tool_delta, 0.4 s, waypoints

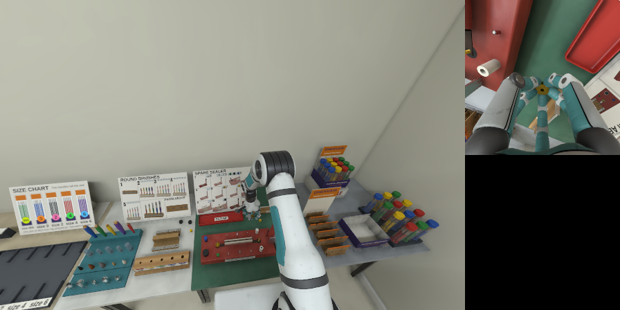R 128 889 554, 14 98 -11, 38 5 92, 19, tips 0 -17 147, 16 -5 146, 10 14 146, -10 14 147, -16 -5 147. Base. Camera 956, 0 60 80, 100 0 0

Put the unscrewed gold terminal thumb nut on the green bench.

R510504550501500515485t500514492i483506489m491485490r509483489l518506489 B500500500
